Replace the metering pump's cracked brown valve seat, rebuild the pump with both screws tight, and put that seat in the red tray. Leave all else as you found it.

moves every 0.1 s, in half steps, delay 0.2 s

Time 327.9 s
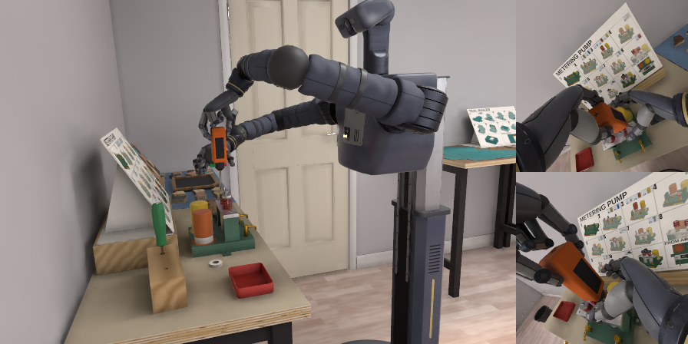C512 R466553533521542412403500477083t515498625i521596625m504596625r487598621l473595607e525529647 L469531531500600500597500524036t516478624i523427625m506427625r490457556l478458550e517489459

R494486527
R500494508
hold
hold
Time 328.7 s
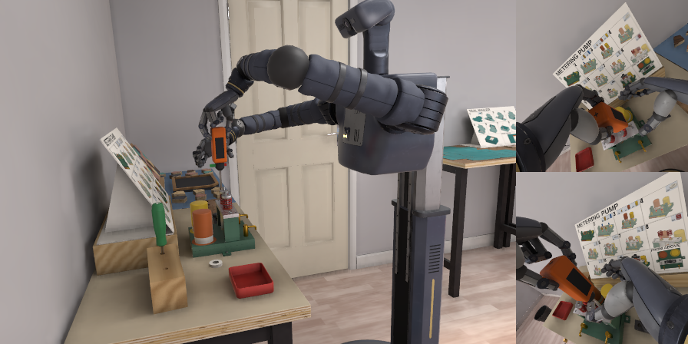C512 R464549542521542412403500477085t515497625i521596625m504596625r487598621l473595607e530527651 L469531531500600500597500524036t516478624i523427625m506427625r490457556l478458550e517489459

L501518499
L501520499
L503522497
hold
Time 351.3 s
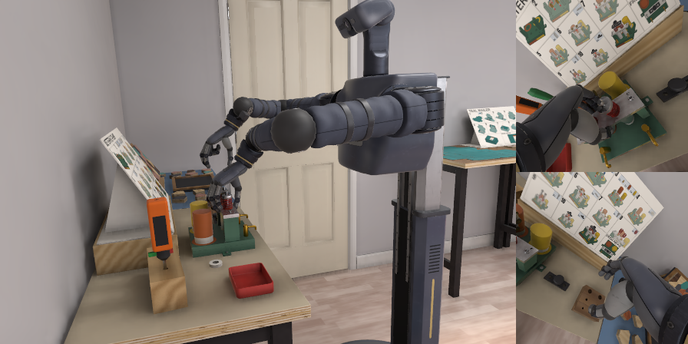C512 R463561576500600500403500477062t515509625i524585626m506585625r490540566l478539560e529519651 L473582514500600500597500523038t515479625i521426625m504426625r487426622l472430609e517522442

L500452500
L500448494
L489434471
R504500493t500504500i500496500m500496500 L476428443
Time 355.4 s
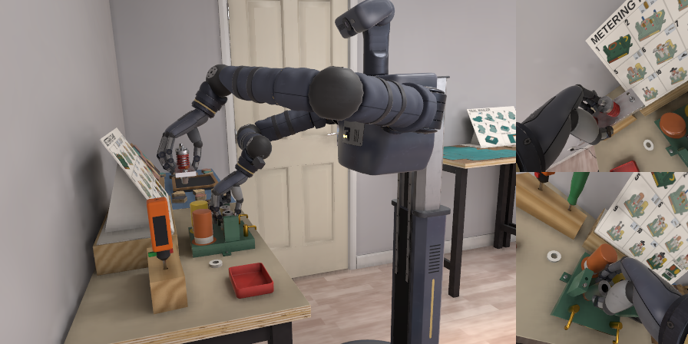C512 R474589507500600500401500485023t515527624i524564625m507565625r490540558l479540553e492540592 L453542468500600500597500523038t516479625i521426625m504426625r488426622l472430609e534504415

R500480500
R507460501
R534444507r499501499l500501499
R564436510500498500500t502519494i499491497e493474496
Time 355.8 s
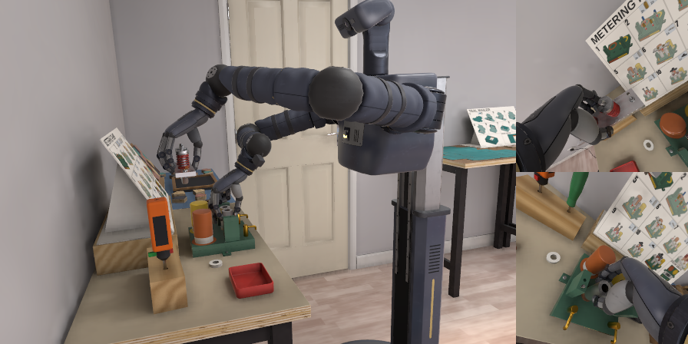C512 R474586507500600500401500485023t515527624i524564625m506565625r490541557l478541552e492539592 L453542468500600500597500523038t516479625i521426625m504426625r488426622l472430609e534504415

R582446499500496500500t502521494i498490497m500489496r499501499e492480479
R581466482500494500500r500501499e491476457
R548498447e490474434
R507522418501496499500e496490418
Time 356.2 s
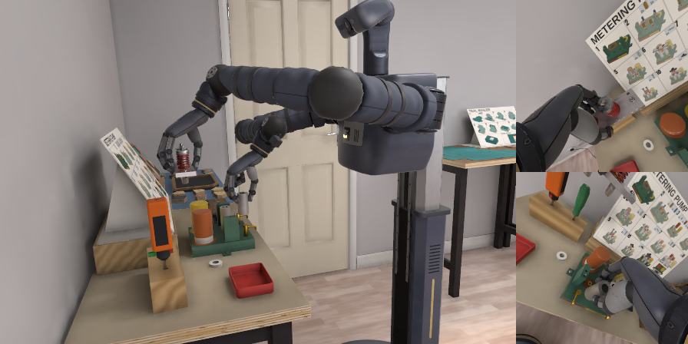C512 R488574507500600500401499483022t516527624i524564625m506565625r490542556l478542551e490535590 L453542468500600500597500523038t516479625i521426625m504426625r488426622l472430609e534504415

R484536404501494499500e503510419
R474540406e509518425
R470540411499496501500e514516426
R470542411499496501500e518518427
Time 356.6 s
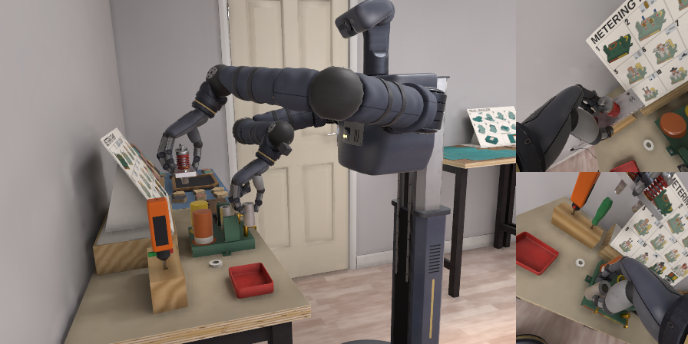C512 R489580489500600501402500480022t516527624i523564625m506565625r490543556l478542551e489533574 L453542468500600500597500523038t515479625i521426625m504426625r488426622l472430609e534504415

R473552416499496501500e524534435
R477558427
R485552457
R495540487
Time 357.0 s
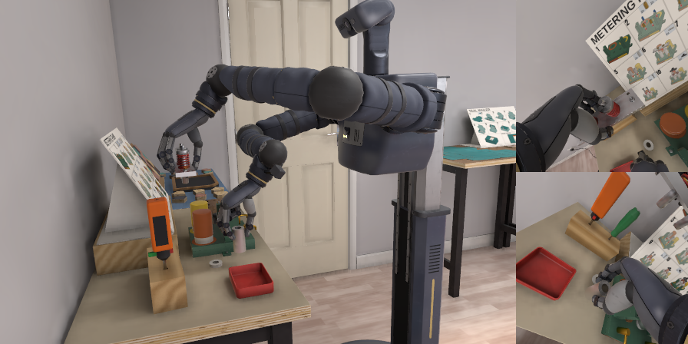C512 R483590470500600501403500477022t516527624i523564625m506565625r490543556l478542551e493538558 L453542468500600500597500523038t515479625i521426625m504426625r488426622l472430609e534504415

R500524503
R502512504
hold
hold
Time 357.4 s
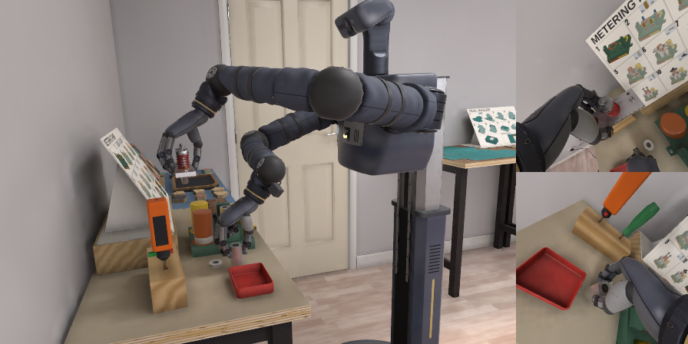C512 R481598467500600500403500477022t516527624i523564625m506565625r490543556l478542551e496543553 L453542468500600500597500523038t515479625i521426625m504426625r488426622l472430609e534504415

Rt501516496i499493498m500492497
R500498500t500505499i500498499m500497499
Rt500499500i500501500m500501500
R501492501t500498500i500502500m500502500
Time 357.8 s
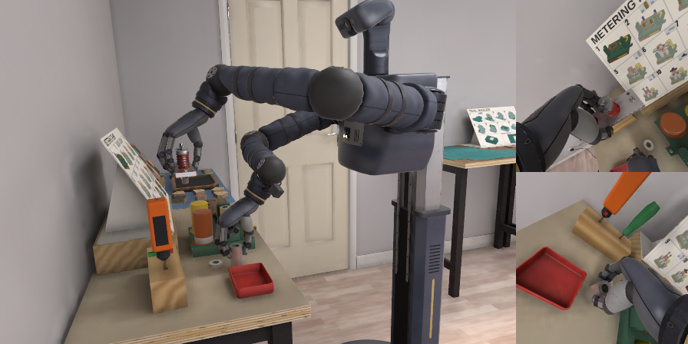C512 R481598467500600500403500477023t515527624i523564625m506565625r490543556l478542551e496543553 L453542468500600500597500523038t515479625i521426625m504426625r488426622l472430609e534504415

R501464501t500497500i500503500m500503500
R500434506500498500500t500501500i500501500m500500499
R496428531500494500500t500496500i500506500m500505500r500500501l500500501e478460534
R490438559500490500500t500494500i500509500m500508500r500499504l500498503e472464564
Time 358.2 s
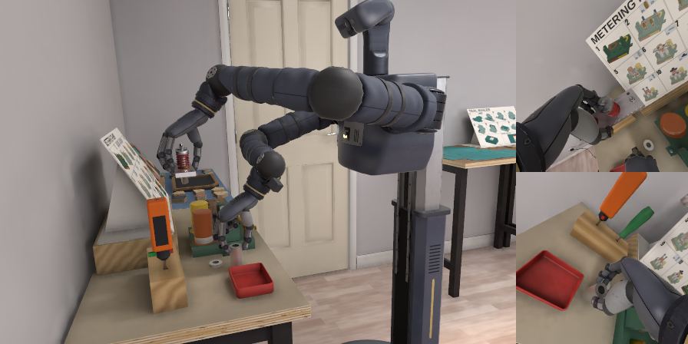C512 R481593467500600500403500477029t515524625i524567625m506568626r490543556l478542551e496542553 L453542468500600500597500523038t515479625i521426625m504426625r488426622l472430609e534504415

R485452579500486500500m500507500r500497505l501498505e474474585
R484460586500486500500r500498506l500499503e479478594
R483464587500486500500i500501500r500499503l501498503e486478598
R484468586501486499500r500500502l501498503e493480599
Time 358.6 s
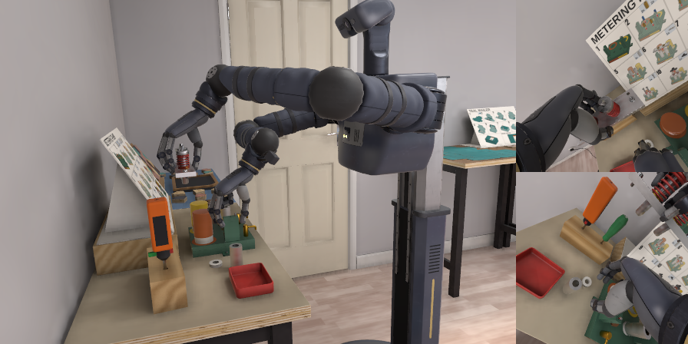C512 R479580480499600500405499469042t515519625i524575625m506575625r490540560l478540555e491534566 L453542468500600500597500523038t515479625i521426625m504426625r488426622l472430609e534504415

R486470587501486499500r500500502l501499504e500480600
R484474589500486497500r500500502e509484603
R482482591500486500500r500500502e518486605
R483498590500486500500r500500502
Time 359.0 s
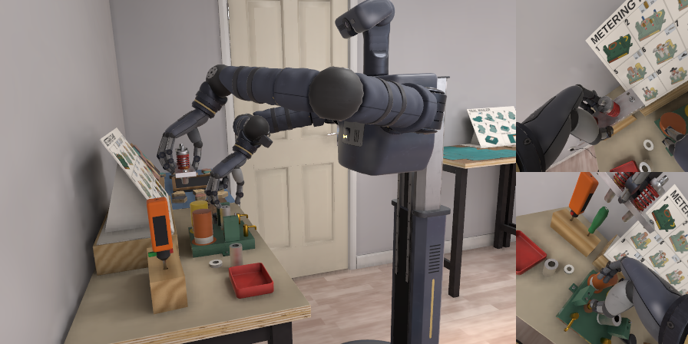C512 R475573500500600500409500459043t515518625i524575625m506576625r490540564l479539558e489530588 L453542468500600500597500523038t515479625i521426625m504426625r488426622l472430609e534504415

R487526577501486499500
R489550560500488500500
R494554533500494500500
R499544510t500503500i500497500m500497500
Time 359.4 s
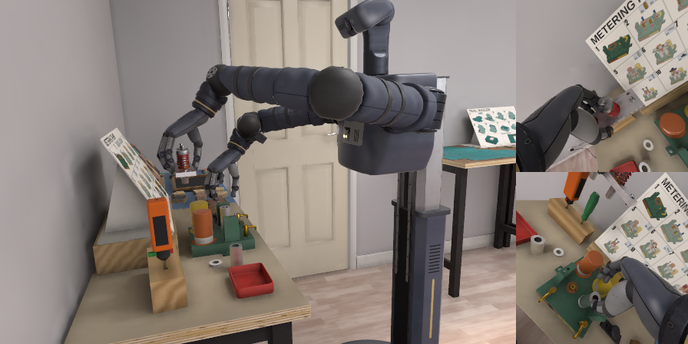C512 R472576518500600500414500449043t515518625i524575625m506576625r490540566l479539559e495529610 L453542468500600500597500523038t515479625i521426625m504426625r488426622l472430609e534504415

R500538500t500506499
R501536499t500503500i500497500
R503524500t500504500i500495500m500495500
R501510501t500503500i500495500
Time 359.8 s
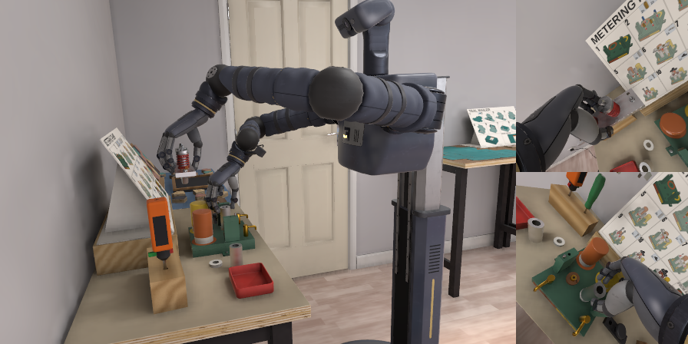C512 R471586521500600500415500448036t515522624i524573625m506573625r490540566l479539559e498534615 L453542468500600500597500523038t515479625i521426625m504426625r488426622l472430609e534504415

R501504501t500504500i500495500m500495500
Rt500504500i500495500m500495500
Rt500504500i500495500m500495500
Rt499500500i500499500m500499500
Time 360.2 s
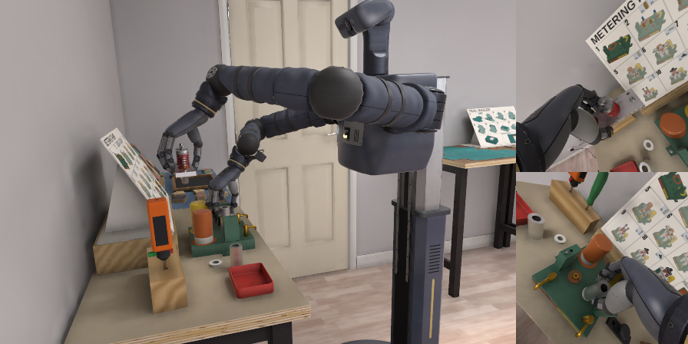C512 R471589521500600500415500448028t515525624i524567625m506568625r490540566l479539559e498536615 L453542468500600500597500523038t515479625i521426625m504426625r488426622l472430609e534504415

Rt500508498i499496499m500497499r500500499l500500499
Rt501517495i499493497m500494497r500500497l500500498
Rt502522493i498490497m500491496l501500497
Ri498489497r500500497
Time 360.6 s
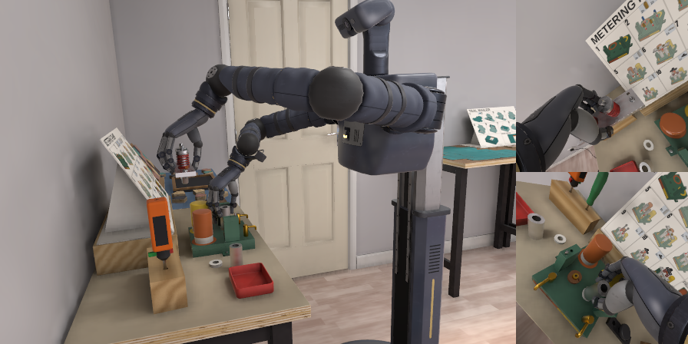C512 R471589521500600500415500448025t515526624i524566626m506566625r490540565l479539559e498536615 L453542468500600500597500523038t515479625i521426625m504426625r488426622l472430609e534504415

Rt503520494i498488497m500490497r500500497l501501497
Rr500500497
Rr500500497l500500498
Rm499491496r500501497l500500498
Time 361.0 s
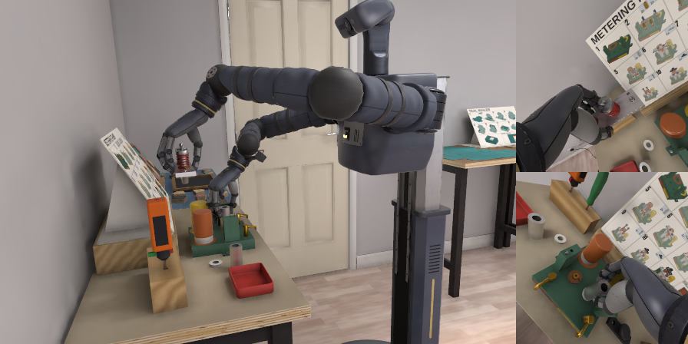C512 R471589520500600500415500448023t515527624i524566626m506565625r490540561l479539555e498536615 L453542468500600500597500523038t515479625i521426625m504426625r488426622l472430609e534504415

hold
Li500517496m499509498
Rr500501498l500501498
hold
R501494501
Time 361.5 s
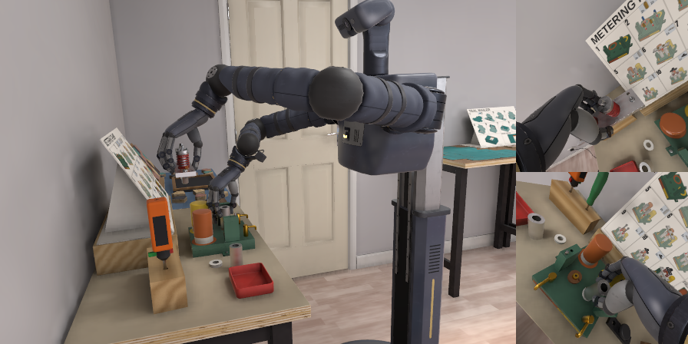C512 R471589520500600500415500448023t515527624i524566626m506564625r490541558l479540553e498536615 L453542468500600500597500523038t515479625i521426626m503426626r488426622l472430609e534504415

R501480501r499501499l500501499
R500460500e494476500
R499434501500504500500e490458499
R495414506500508500500
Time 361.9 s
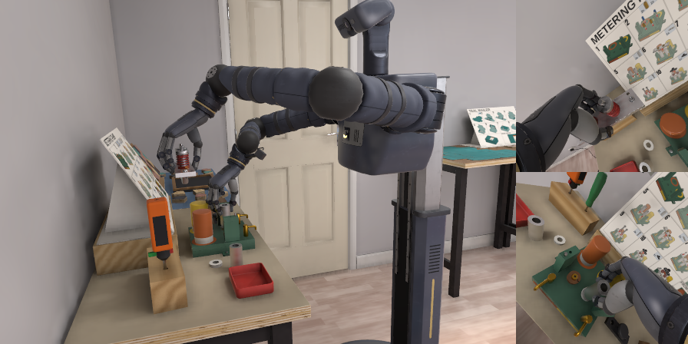C512 R471586521500600500415500448023t515527624i524566626m506564625r490542556l478541551e498535615 L453542468500600500597500523038t515479625i521426626m503426626r488426622l472430609e534504415

R481414518500512500500
R463428531500516500500
R445460545500518500500
R436496553500520500500
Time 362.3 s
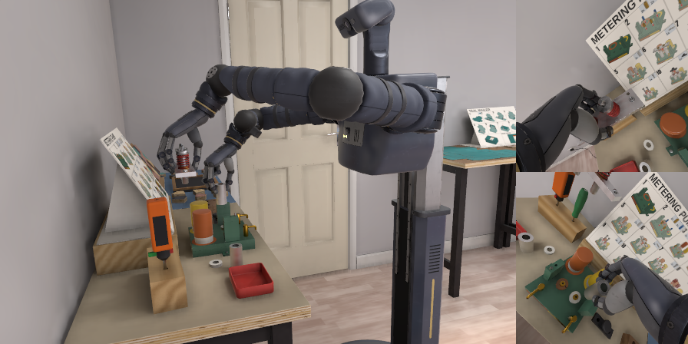C512 R468569523500600500411500454023t515527624i524566626m506564625r490542556l478542551e497526615 L453542468500600500597500523038t515479625i521426626m503426626r488426622l472430609e534504415

R441530549500520500500
R451556542500518500500
R465574530500514500500e509526508
R475584521501510501500e507530504
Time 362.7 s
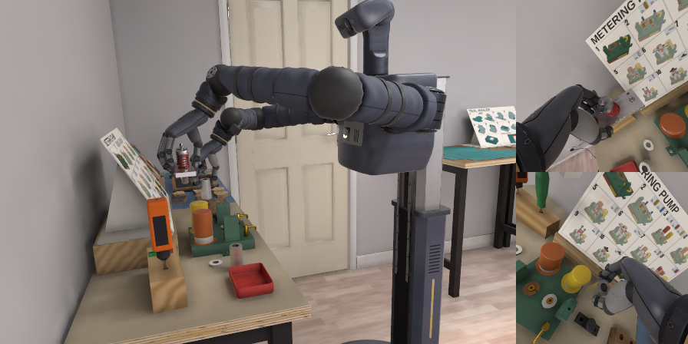C512 R455570534500600500405500468023t515527624i524566626m506564625r490542556l478542551e499525620 L453542468500600500597500523038t515479625i521426626m503426626r488426622l472430609e534504415

R484586515500508503500e507538498
R489584512499508501500e507540495
R495566506e504528496
R499542501
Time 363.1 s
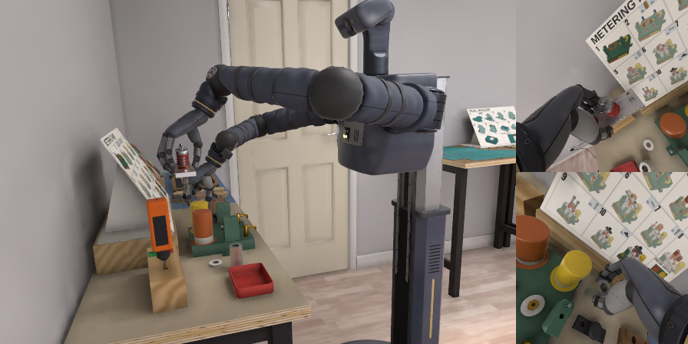C512 R449589538500600500403500476023t515527624i524566626m506564625r490542556l478542551e501533621 L453542468500600500597500523038t515479625i521426626m503426626r488426622l472430609e534504415

R503522500
R503510500
hold
R501500501
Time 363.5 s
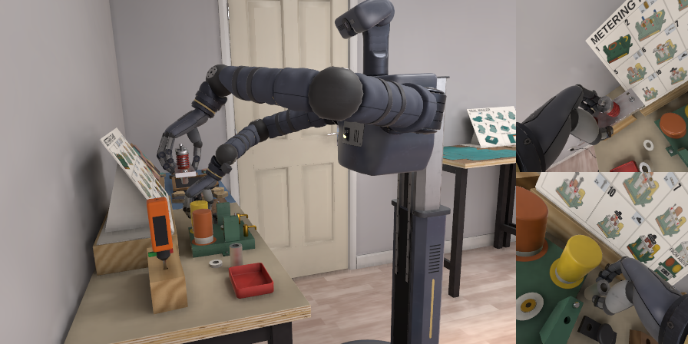C512 R449598539500600500403500477023t515527624i524566626m506564625r490542556l478542551e501537620 L453542468500600500597500523038t515479625i521426626m503426626r488426622l472430609e534504415

hold
hold
Rt501510498i499494499m500496499
R500498500t499500500i500499500m500499500
Rt500499500i500501500m500501500
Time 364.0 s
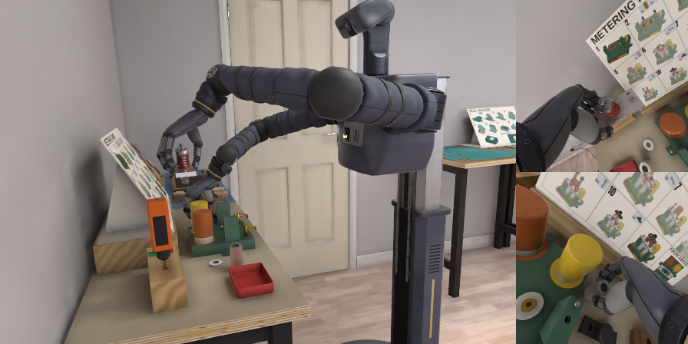C512 R449598539500600500403500477023t515527624i524566626m506564625r490542556l478542551e502538620 L453542468500600500597500523038t515479625i521426626m503426626r488426622l472430609e534504415

R500494500t500498500i500503500m500503500
R503464500t500497500i500504500m500504500
R503436500t500495500i500507500m500507500r500499502l500499501
R503452500t500497500i500505500r500498506l501498505 Lt500470490m501510497
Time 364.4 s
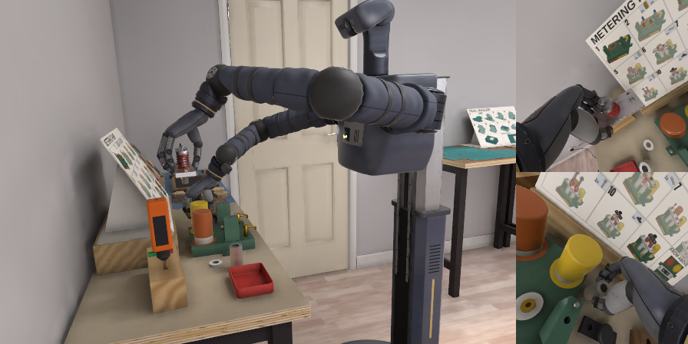C512 R448598539500600500403500477027t515524624i524567626m506566625r490542556l478542551e502537620 L453542468500600500597500523038t515479625i521426626m503426626r488426622l472430609e534504415

R501482501r500500505l500499504
Rm501501500r500500503l500499502
Rm501501500r500500502l501499504
Rr500500502l501499504
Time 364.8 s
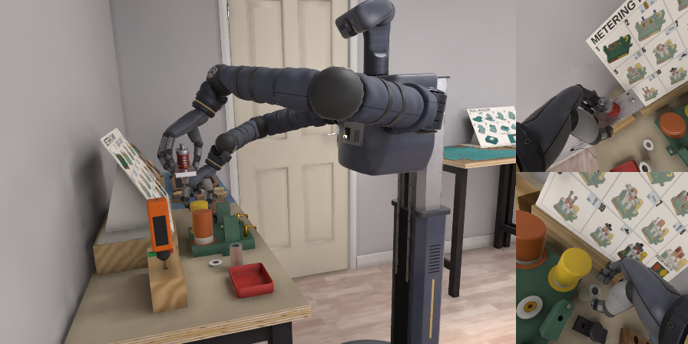C512 R449589539500600500403500477037t515521624i524573626m506573625r490541561l478540555e501534621 L453542468500600500597500523038t515479624i521426626m503426626r488426622l472430609e534504415

Rr500500502
Rt500499500i500501500m500499500
Rt500492501i498509501m499491496l500500501
Rt500481502i495521501m498478480r500500501
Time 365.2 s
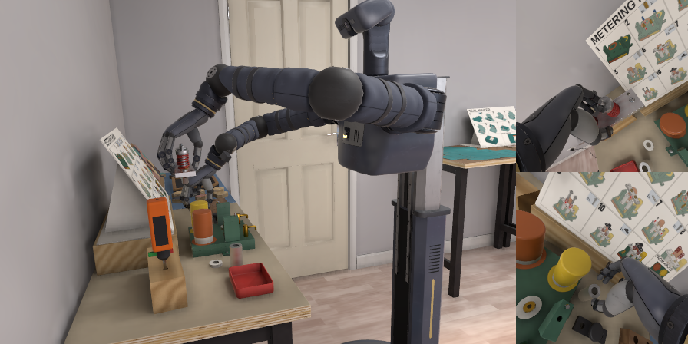C512 R449589539500600500403500477038t515521624i524574626m506573625r490541563l479539559e501534621 L453542468500600500597500523038t515479624i521426626m503426626r488426622l472430609e534504415

Rt500473499i493527498m499473461r500500502
Rt501476497i494521496m501482457
Rm501494473
Rm501498492
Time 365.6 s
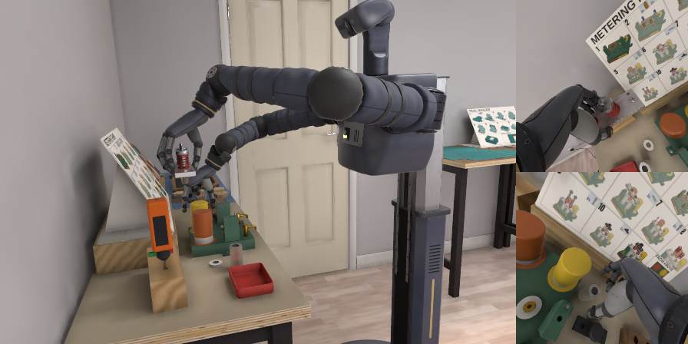C512 R448589539500600500403500477060t515498625i518599626m505546593r490541565l478539559e501534621 L453542468500600500597500523038t515479624i521426626m503426626r488426622l472430609e534504415

Rm500500497r500499501
Rm500500498
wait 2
R517482499500502500500t499510502i499488502
R532466497500504500500t500516501i500481497
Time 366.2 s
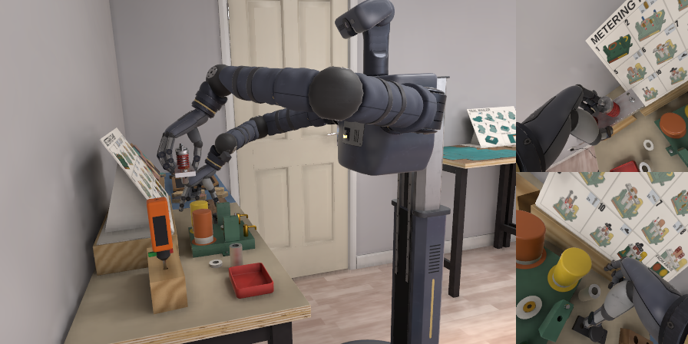C512 R449589539500600500403500477072t515488623i516605623m506543575r490540566l478539559e501534621 L453542468500600500597500523038t515479624i521426626m503426626r488426622l472430609e534504415

R539460495500504500500t500516497i500484494
R541462491500504500500t500511493i501486485e496482499
R541466488500506500500t501511485i501489486e493482493
R540468485501506499500t501510486i500496492
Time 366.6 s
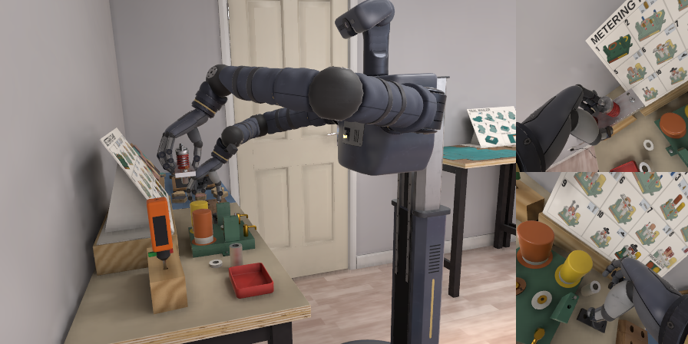C512 R455582538500600499402500479044t515505622i515585619m506543575r490540566l478539559e501532622 L453542468500600500597500523038t515479624i521426626m503426626r488426622l472430609e534504415

R540472480501506499500t500505491i500497497
R541476475500506500500t499501498
R541484470500506500500t499501501i501496499m500500499r500500499
R538490464500506500500t500502499i500499500
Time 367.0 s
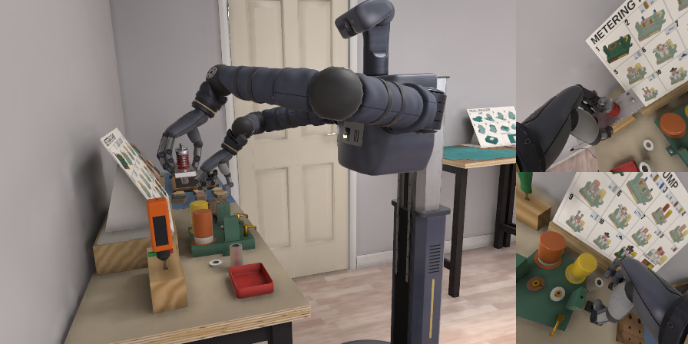C512 R464576534500600500401500484030t516515608i516577608m506543575r490540566l478539559e499529620 L453542468500600500597500523038t515479624i521426626m503426626r488426622l472430609e534504415

R534500460500506500500t500502499i500499500
R531510458501506499500t500504498i500497499m500500498r500501498l501501498
R525518458501506499500t501501499i500501500m500500501r500500501l501500500 Lt502470491m501510497r500504500
R518524460500506500500m500500501r500500501e486512452
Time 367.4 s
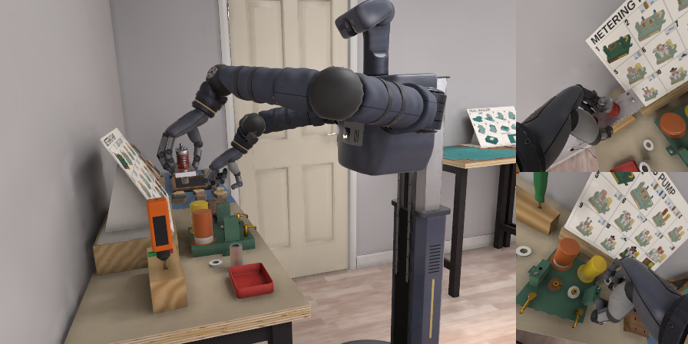C512 R472575526500600500401500488027t516517607i516574607m506543574r490540566l478539559e495530612 L453542468500600500597500523038t515479624i521426626m503426626r488426622l472430609e534504415

R512532463l500500501
R507538466500504500500
R504540469500504500500
R501542469500504500500
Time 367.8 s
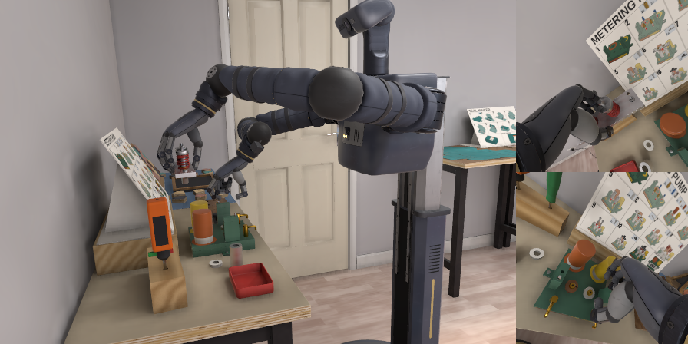C512 R475581517500600500400500492026t517518607i516575607m506543574r490540566l479539559e492534601 L453542468500600500597500523038t515479624i521426626m504426626r488426622l472430609e534504415

R500544470499504501500
R499544475499504501500
R499546480500504500500e503520473
R501548484e503518479
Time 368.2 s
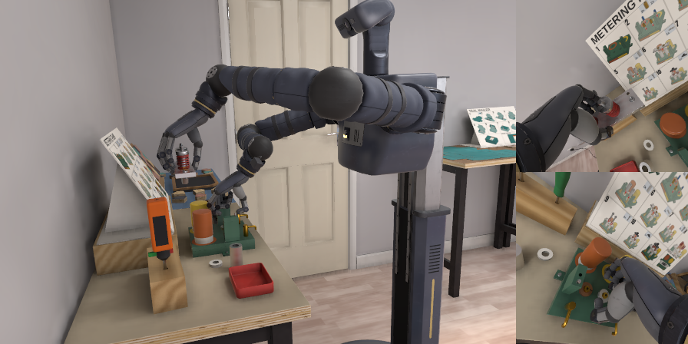C512 R475591510500600500400500496026t517518607i516575607m506543574r490540566l479539559e492540593 L453542468500600500597500523038t515479624i521426626m504426626r488426622l472430609e534504415

R501546490 Lr500505499
R501542499t500504500i500496500
R501528501t500505500i500495500
R501514501i500495500
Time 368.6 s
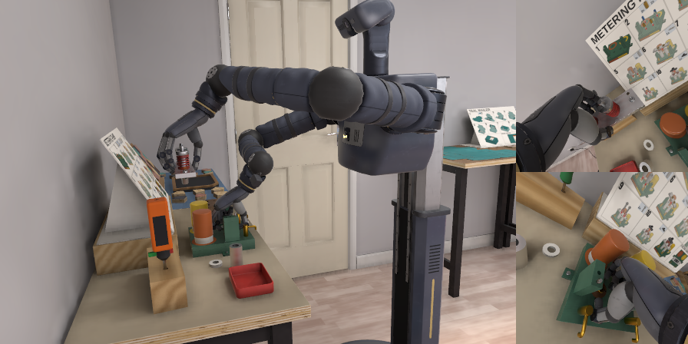C512 R474601507500600500400500497026t517518607i516575607m506543574r490540566l479539559e493545589 L453542468500600500597500523038t515479624i521426626m504426626r487426622l472430609e534504415

R501504499i500495500
Ri500495501
Rt501502500i501496501
R501502501t500499500i500499500
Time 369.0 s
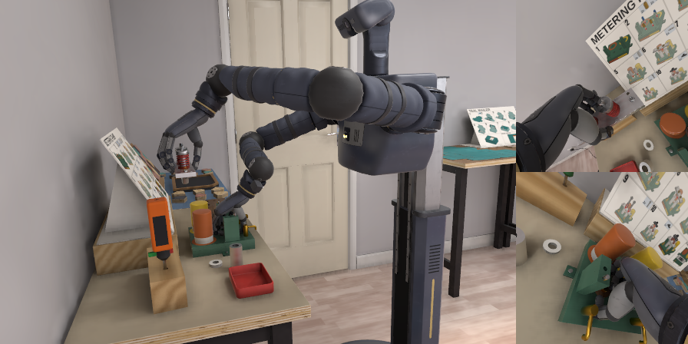C512 R474604507500600500400500497018t516523607i517569607m506543574r490540566l479539559e494547588 L453542468500600500597500523038t516479624i521426626m504426626r487426622l472430609e534504415

Rt500502499i500498499m500500499r500500499l500500499
Rt500505498i500496498m500500497r500500497l500500497
Ri501495498l501500497
Rt501506498i501494498m500500497r500500497
Rm500500497r500500497l501501498
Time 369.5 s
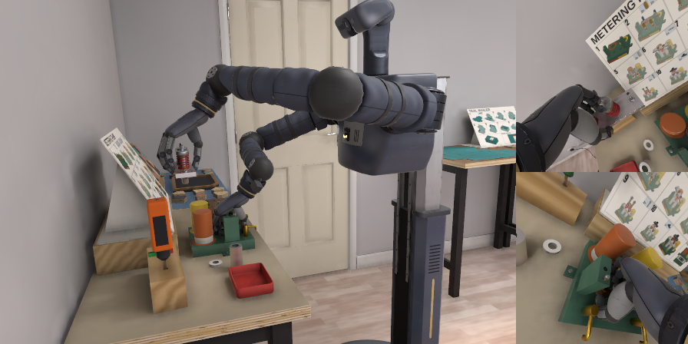C512 R474604507500600500400500497016t517524606i517567607m506543573r490540565l478539558e494547588 L453542468500600500597500523038t516479624i521426626m504426626r487426622l472430609e534504415

Rm500500497l501501498
R501496501m500500497r500500497l500500498
R501474501m500500497l500500498
R503448500t500505498i501493498m500500497r500501497l500500498
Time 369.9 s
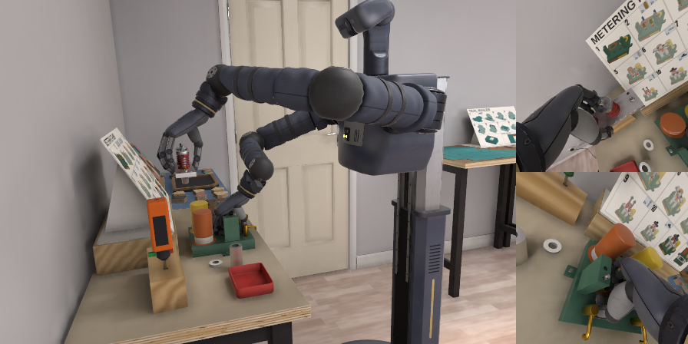C512 R475604507500600500400500497016t517525606i517567607m506543569r490540561l479540555e494547588 L453542468500600500597500523038t516479624i521426626m504426626r487426622l472430609e534504415

R515428508e489464506
R529418513500496500500m500501497r500501498l500501498e489460509
R543420504500492500500e490466502
R553432489500492500500e491474481
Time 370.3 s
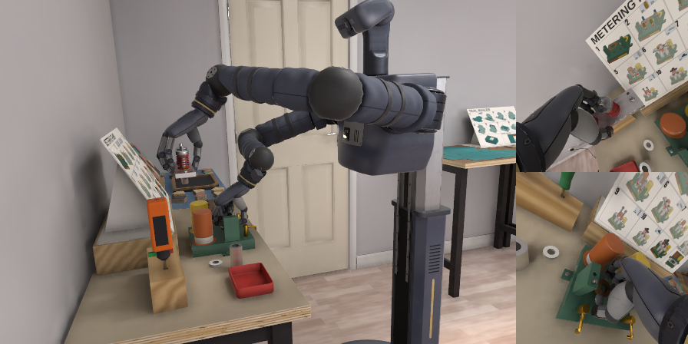C512 R476594508500600500400500497016t517525607i517567607m506543565r490541558l479540553e492542589 L453542468500600500597500523038t516479624i521426626m504426626r487426622l472430609e534504415

R555454461500490500500m500501499r499501499l500501499e492484449
R552476434500490500500e495496425
R546496420501490499500e502504412
R539510419501490499500r500502499e506508419
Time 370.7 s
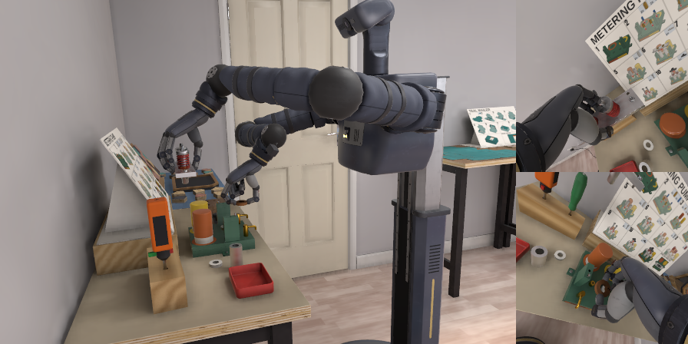C512 R486580505500600499400500490016t517525607i517567607m506545563r490541557l478541551e490537585 L453542468500600500597500523038t516479624i521426626m504426626r487426622l472430609e534504415

R526534427500490500500e512516430
R510554436499490501500e515524448
R491572457499492501500e514530472
R478582474500494500500e512534492
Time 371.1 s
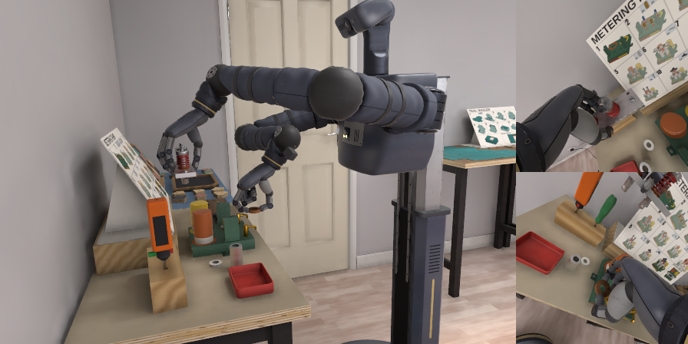C512 R494583487501600500401501483016t517525607i517567607m506545562r490543556l478542551e491538567 L453542468500600500597500523038t516479624i521426626m504426626r487426622l472430609e534504415

R475588486499494499500e513536501
R478586491497496500500e513536504
R487568496499498501500e511530502
R497546500e509520502
